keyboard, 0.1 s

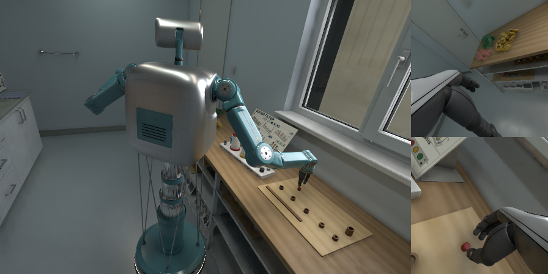R 586 682 942, -1 100 -1, 72 1 70, 29, tips 15 25 124, 24 69 125, 6 69 125. L -441 460 1458, 0 100 0, -38 0 -92, 96, tips 15 12 123, 21 -106 124, 4 -106 125. Base. Camera 741, 4 43 90, 100 -8 0

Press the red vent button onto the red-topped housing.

R> f1
